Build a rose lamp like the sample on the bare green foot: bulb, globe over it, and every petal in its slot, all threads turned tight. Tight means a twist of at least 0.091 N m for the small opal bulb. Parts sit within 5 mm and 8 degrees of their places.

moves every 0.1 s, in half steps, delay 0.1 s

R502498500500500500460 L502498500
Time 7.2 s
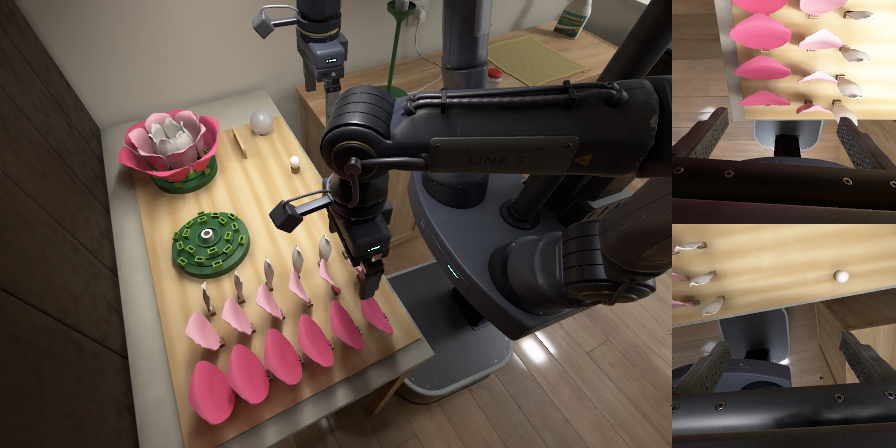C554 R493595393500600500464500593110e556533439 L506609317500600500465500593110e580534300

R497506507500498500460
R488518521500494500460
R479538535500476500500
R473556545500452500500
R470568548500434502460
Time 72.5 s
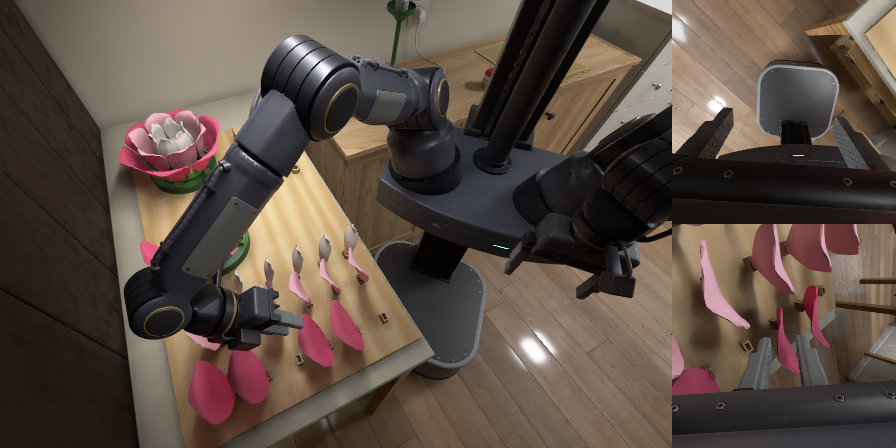C554 R483642303562577514576436512024e493554342 L585622315500600500408500539100e641514338

hold
hold
hold
R507510505
R516524509
R525532509
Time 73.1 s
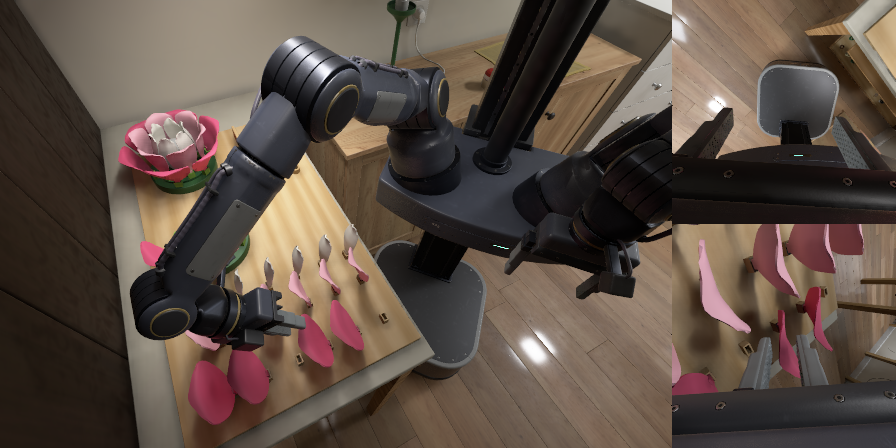C554 R484644303562577514576436512024e493554342 L585622315500600500408500539100e641514338

R526532508
R522526507
R518518506500500500497
R511508504
hold
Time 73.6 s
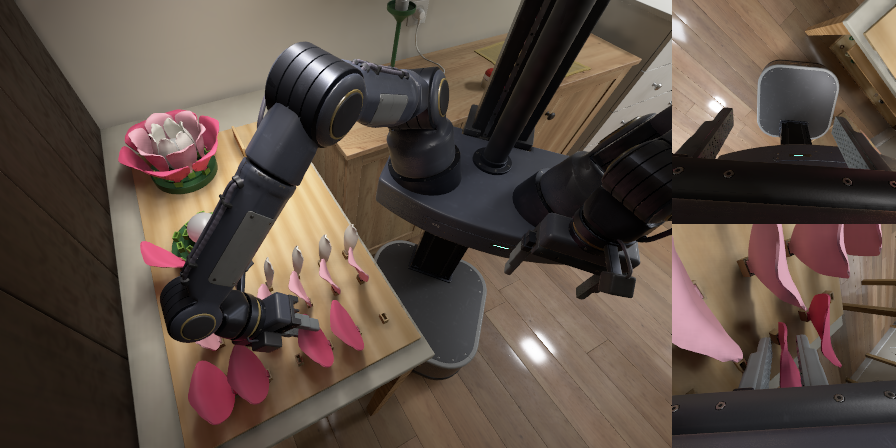C554 R490651305562577515576436512024e494555340 L585622315500600500408500539100e641514338

hold
R500498502498500500497
hold
R500498502500500500497
hold
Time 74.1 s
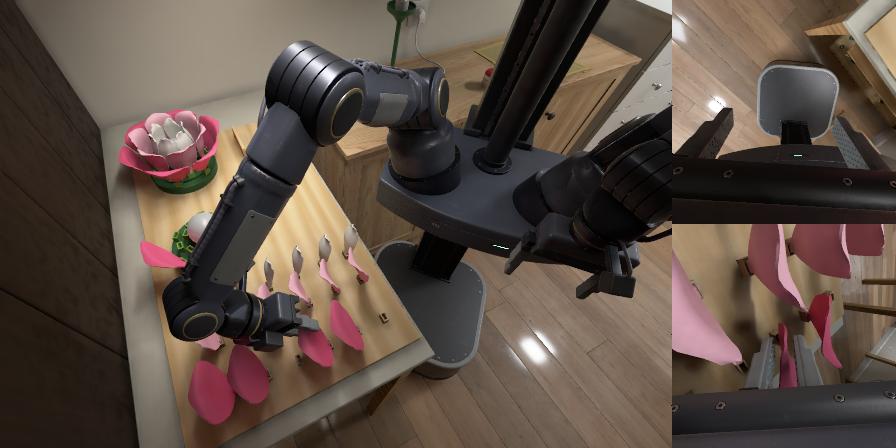C554 R490651305562577514576436513018e494555340 L585622315500600500408500539100e641514338

R500498502500500500497
hold
R502498502500500500497
hold
R502500500500500500497
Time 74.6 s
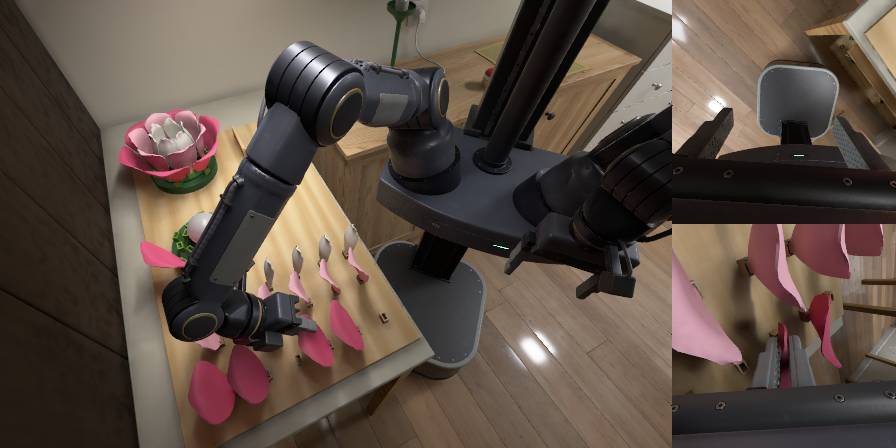C554 R490651305562577514576436513009e494555340 L585622315500600500408500539100e641514338

hold
hold
hold
R500498502
R500488502
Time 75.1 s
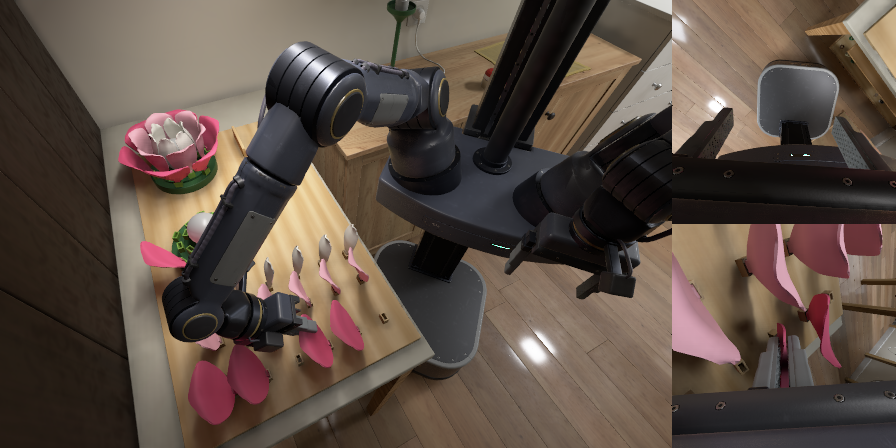C554 R490651305563577514576436513007e494555340 L585622315500600500408500539100e641514338

R500476502
R500464502
R500460502498498500500
R497442505493488504500
R494424510486476509500
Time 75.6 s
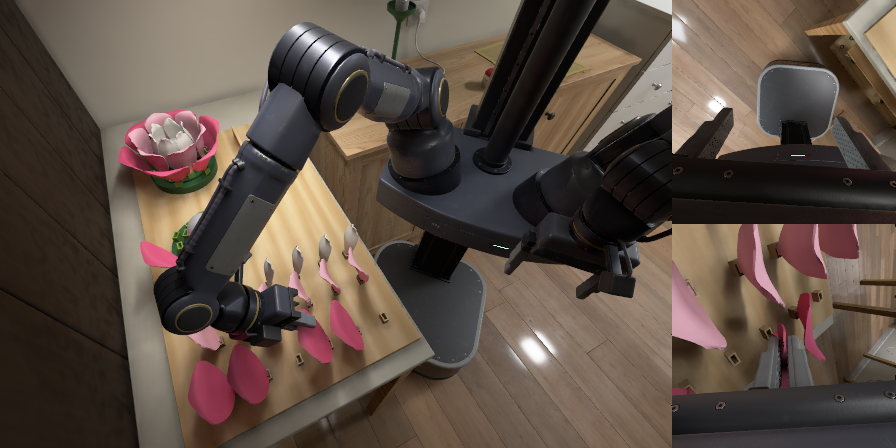C554 R490643305562577514576436515007e495551342 L585622315500600500408500539100e641514338

R488420519475456518500
R482430531468440521500
R476440538468430523500
R471450543472428523500
R468460548478428523500
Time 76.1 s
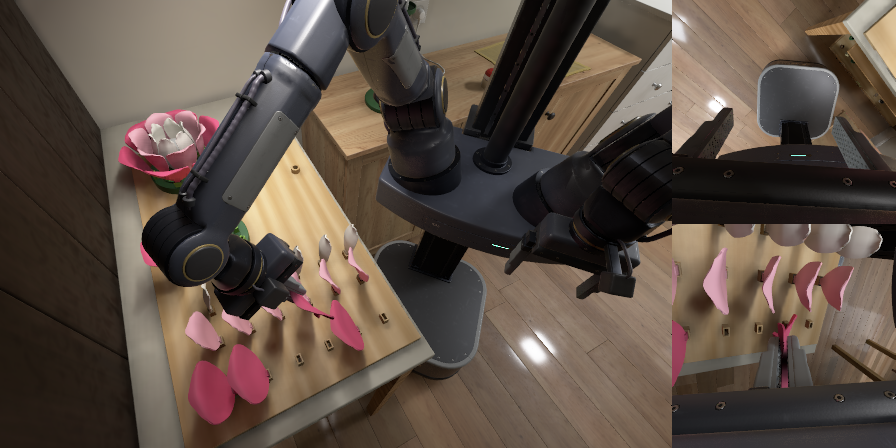C554 R485625312539590518565459564006e502534354 L585622316500600500408500539100e641514338

R465468555482426522500
R463474557486424521500
R462478560490422521500
R462484562497422521500
R462488562501422522500
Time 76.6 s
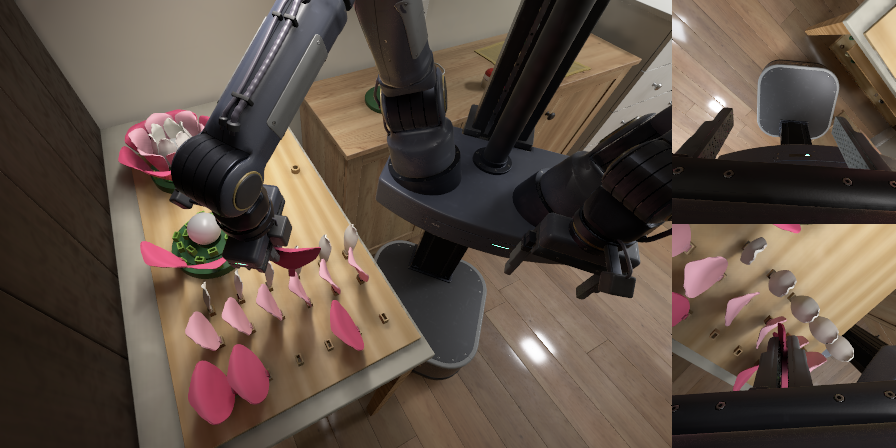C554 R474618327506598521512479597006e507522371 L585622315500600500408500539100e641514338

R460490560507422521500
R458492560511422522500
R458496560517424521500
R458502560521424522500
R459516554525428521500
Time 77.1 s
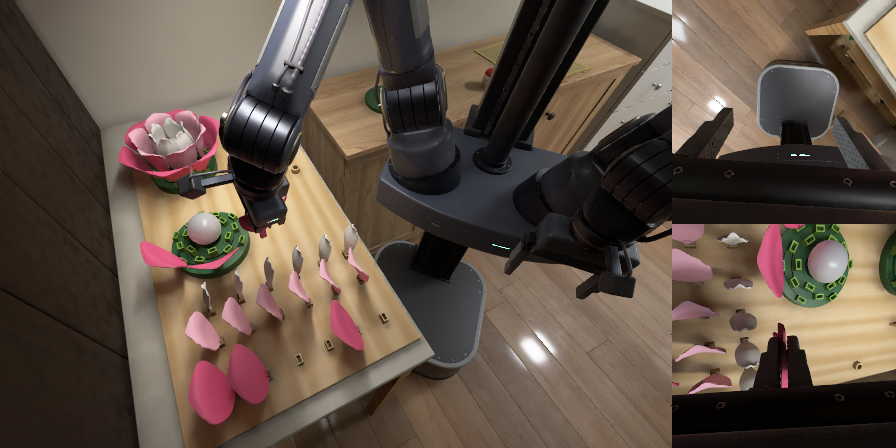C554 R463616343471593521449467580006e509517386 L585622315500600500408500539100e641514338

R461530546529430522500
R462558531533436521500
R469580515531446518500
R481578506519468510500
R493564504507488505500
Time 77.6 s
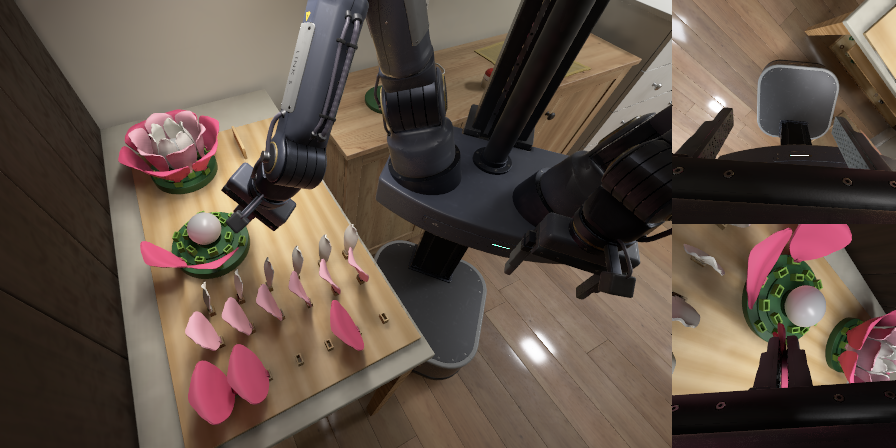C554 R453631351444581520425441530006e508518381 L585622315500600500408500539100e641514338

R498542502500498502500
R500526502
hold
R500502502
hold
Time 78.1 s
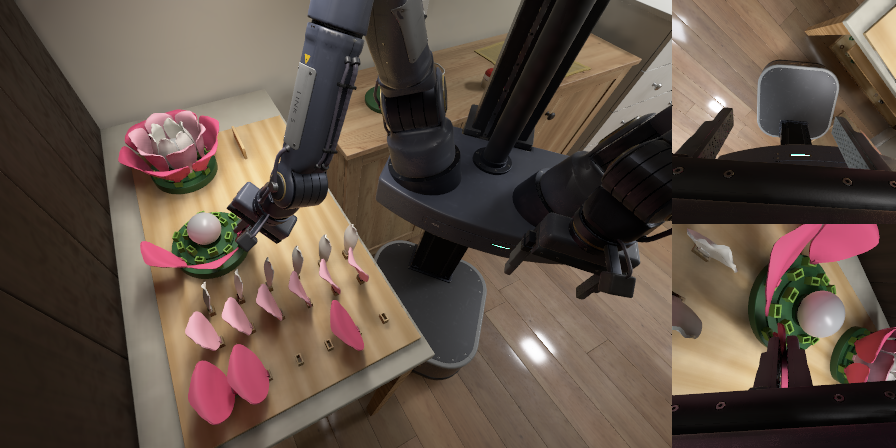C554 R452639351443580519425440527006e507523369 L585622315500600500408500539100e641514338

hold
R504502501
R505506503502502502500
R505508503
R502508502
R500510502
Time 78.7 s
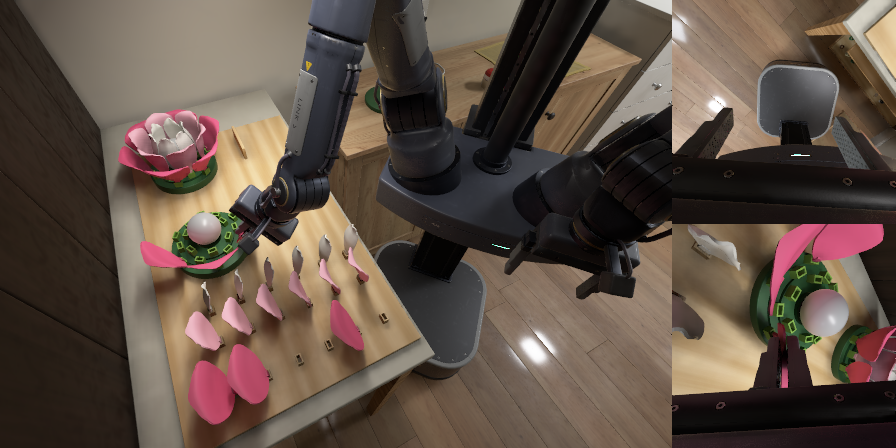C554 R453641351442579520426439527006e507524367 L585622315500600500408500539100e641514338

R501510504
hold
hold
hold
R502504500
R502510500
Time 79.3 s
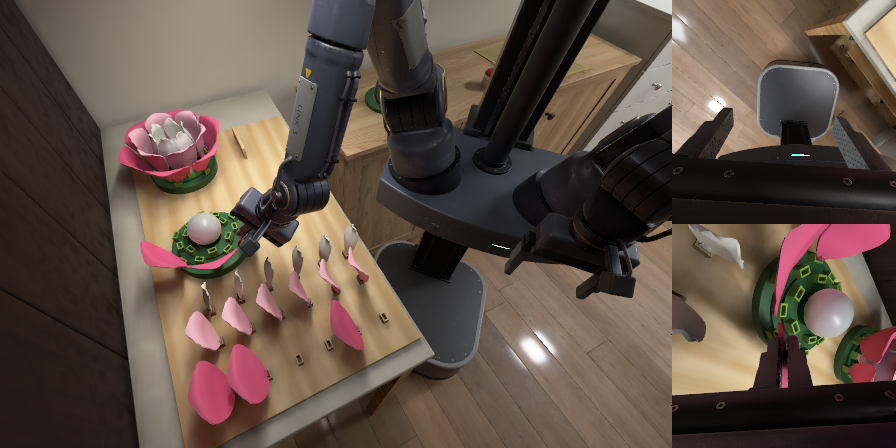C554 R453643351443579520426439527006e506525365 L585622315500600500408500539100e641514338

R500510502
R500508502500500500518
hold
hold
hold
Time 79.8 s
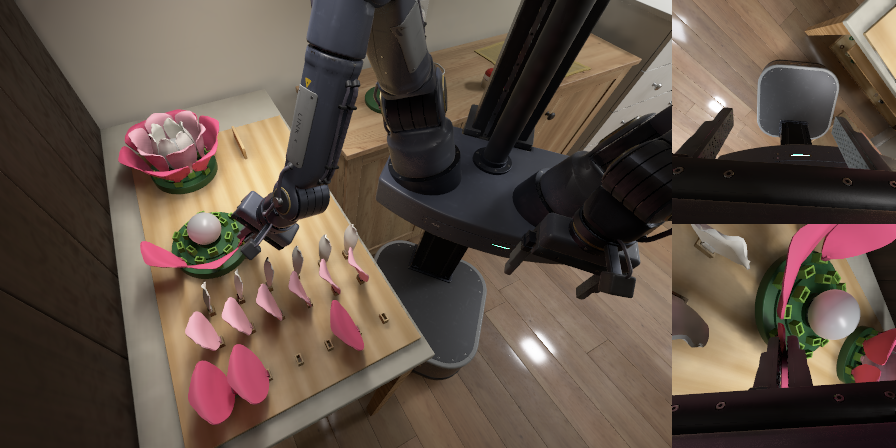C554 R453645351443579521426439527012e506526363 L585622315500600500408500539100e641514338

hold
hold
hold
hold
R504496501
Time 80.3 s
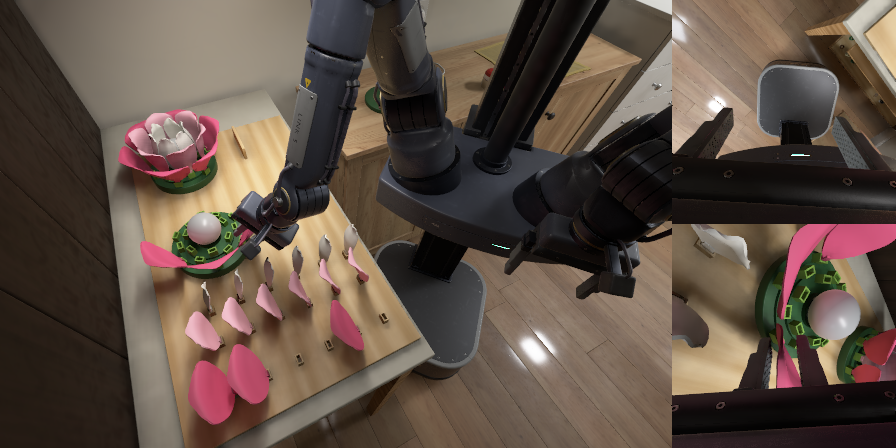C554 R453645351443579521426439527024e506526363 L585622315500600500408500539100e641514338

R514480497
R526462490
R540442479493512497500
R550432468485528497500
R547450461476550495500
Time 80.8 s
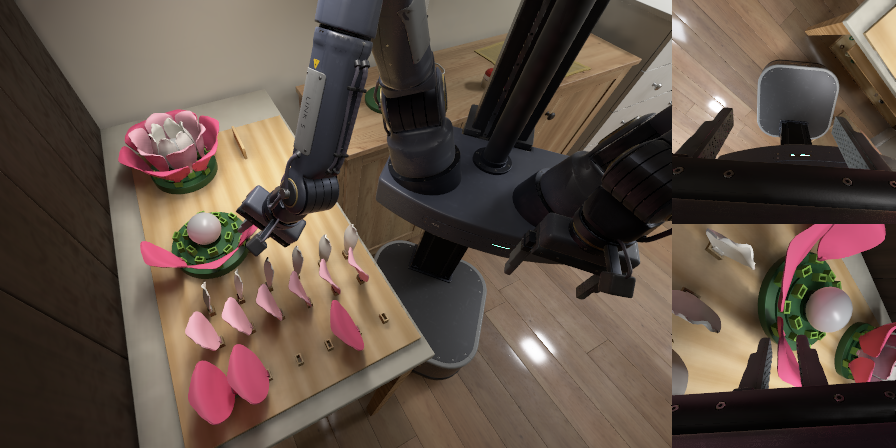C554 R457639350443579521426439528024e509522370 L585622315500600500408500539100e641514338

R540478456472570492500
R537496453472580492500
R535500453474580495500
R535500455477584497500
R535502453479586498500
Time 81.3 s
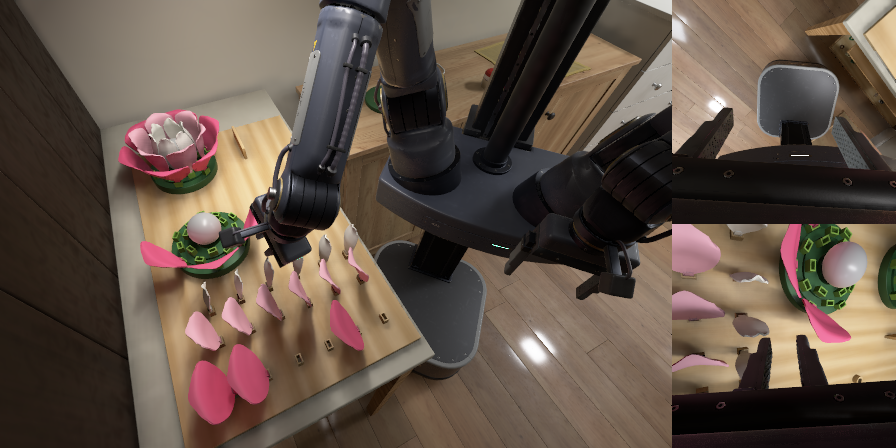C554 R469631337464588529459456580024e510521369 L585622315500600500408500539100e641514338

R533504454486584501500
R533504454490584500500
R535504453494586501500
R534504451498586502500
R537506445503580503500
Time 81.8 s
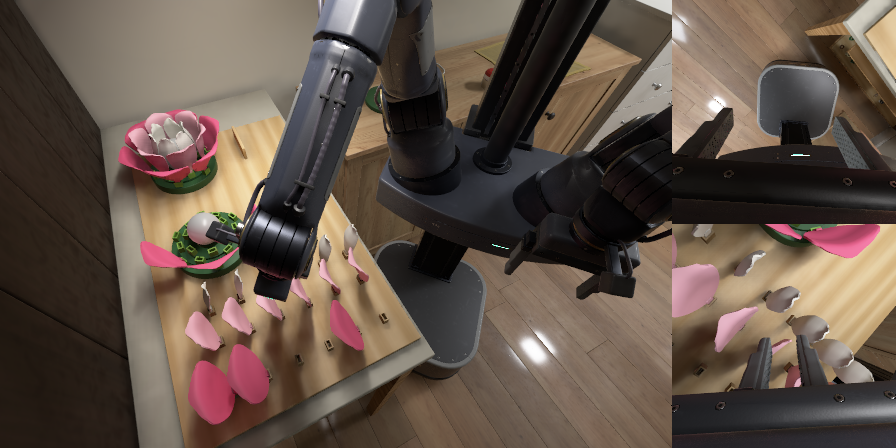C554 R478632324490592537531467589024e511528356 L585622315500600500408500539100e641514338

R537512445505568503500
R528526469503544503500
R512534499500516502500
R505524511
hold
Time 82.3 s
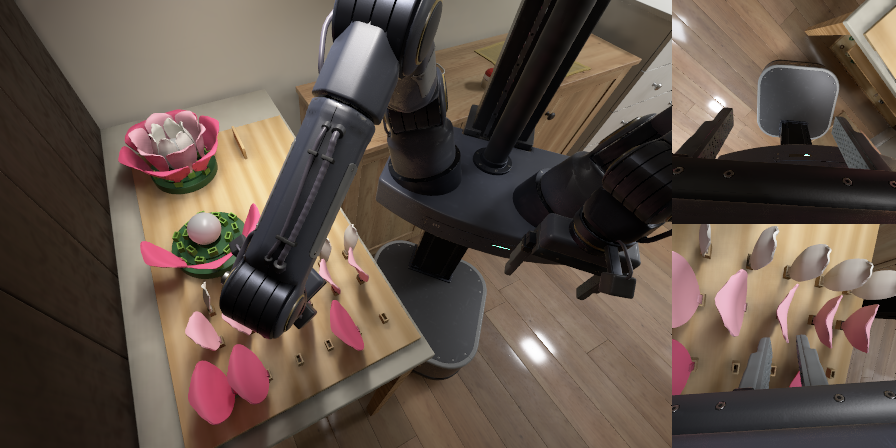C554 R485637314508591540571467562024e512536345 L585622315500600500408500539100e641514338

hold
hold
hold
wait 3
R502512508
R503526516
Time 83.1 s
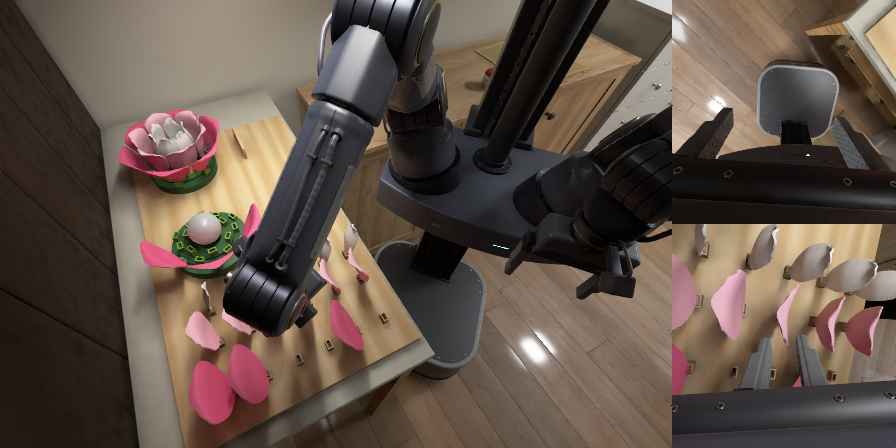C554 R485639315507591540570467563024e512537345 L585622315500600500408500539100e641514338

R504538520
R504540520
R504534518
R503522514500500500497
R501510506
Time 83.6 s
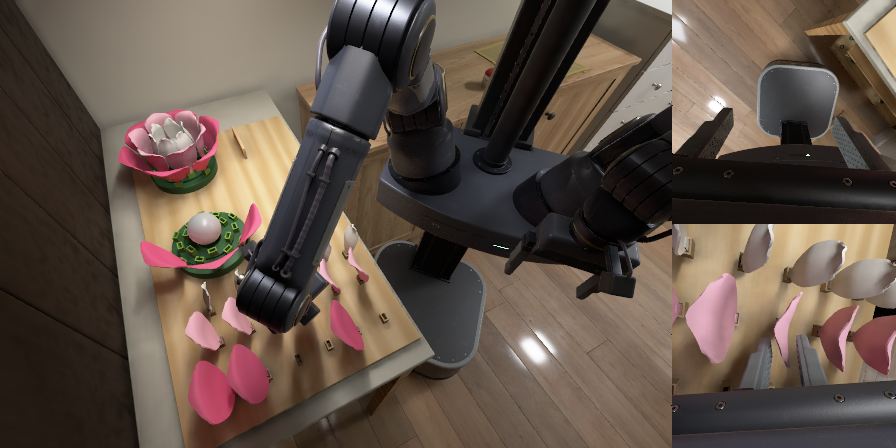C554 R486648319508591540570467563024e511539343 L585622315500600500408500539100e641514338

hold
R500500502500500500497
hold
R500498502500500500497
hold
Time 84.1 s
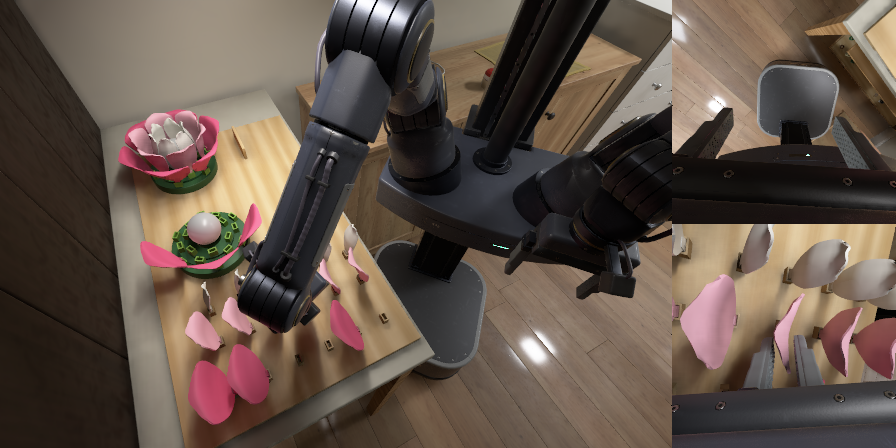C554 R486649319508591540570467563019e511540342 L585622315500600500408500539100e641514338

R502498502500500500497
hold
R502498502500500500497
hold
R500498502498500500497
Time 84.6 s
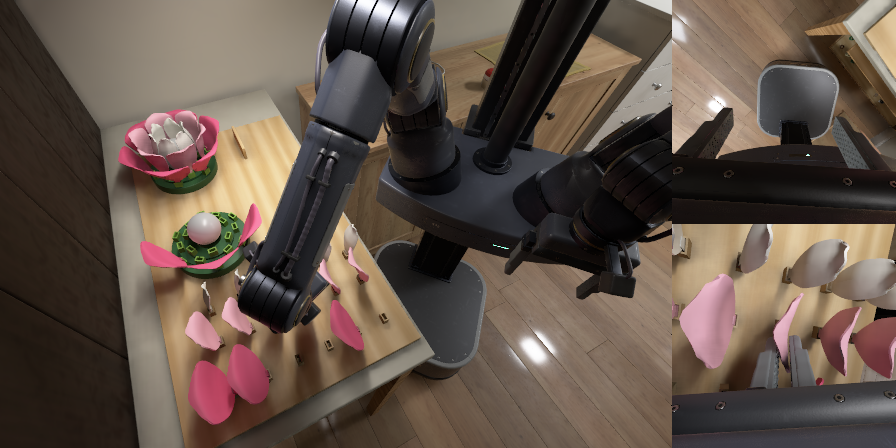C554 R486649319508591540570466563010e511540342 L585622315500600500408500539100e641514338

hold
hold
hold
R500500500500500500497
R500498500
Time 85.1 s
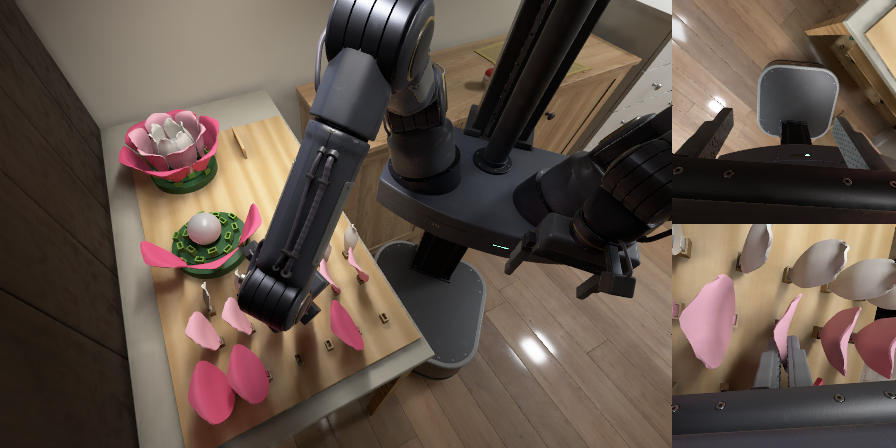C554 R486649319508592540570467563006e511539343 L585622315500600500408500539100e641514338

R500488502
R500474502500500500507
R500466502
R498460500
R485440499498494500500
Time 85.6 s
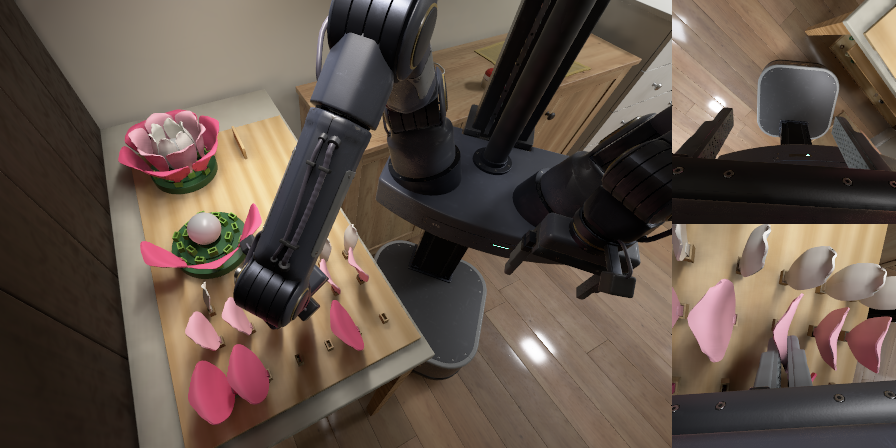C554 R486644319508591540570467563006e511537345 L585622315500600500408500539100e641514338

R472418502498484500500
R448410514494468499500
R424410525492454500500
R402426538492446502500
R392446548495442503507
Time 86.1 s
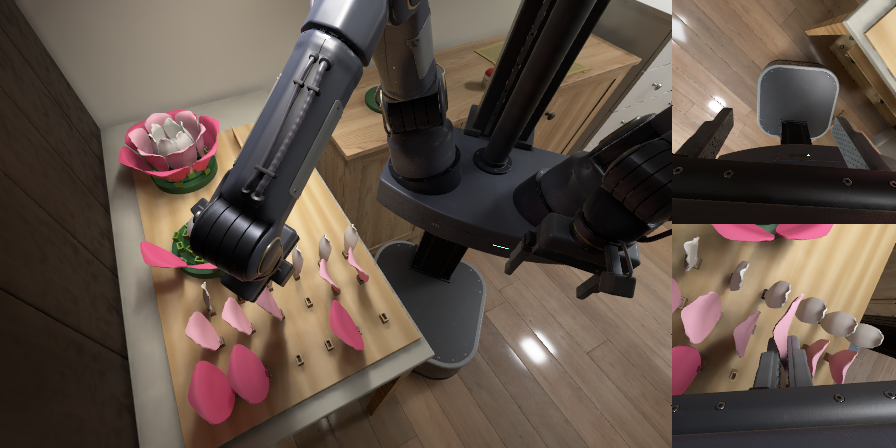C554 R475625321500593536555470578006e510528356 L585622315500600500408500539100e641514338

R387464556497442503500
R386476558499442504500
R384488558501442506500
R388504558501442506500
R416544545503450505500
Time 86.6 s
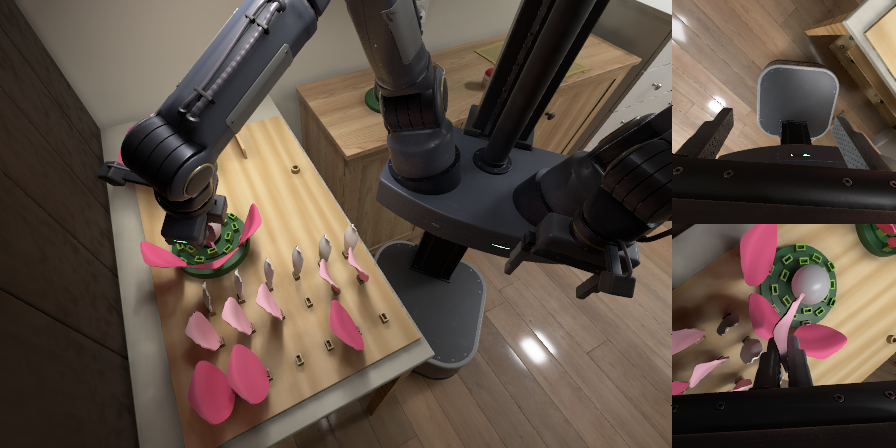C554 R444616335480594528508473596007e503524370 L585622315500600500408500539100e641514338

R451578527503462505500
R480586511503478503500
R497568503500492502500
R504548501
R504526501
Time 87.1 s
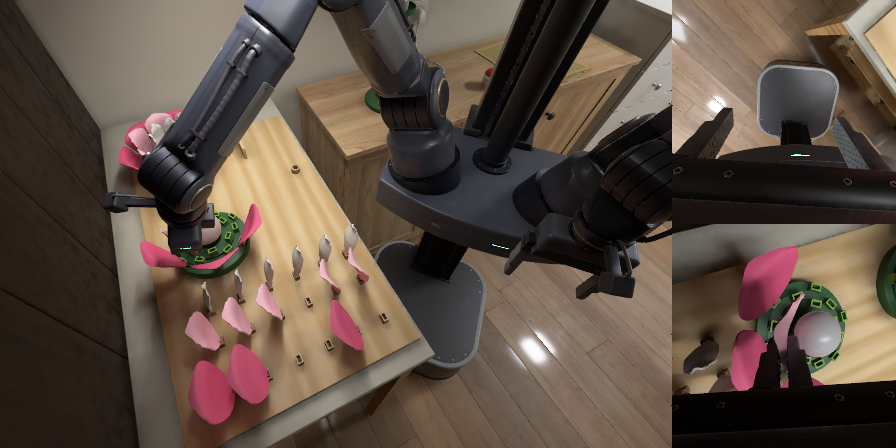C554 R431634342469592523481471594007e496529368 L585622315500600500408500539100e641514338

R502512502
hold
hold
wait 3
R504498499
hold
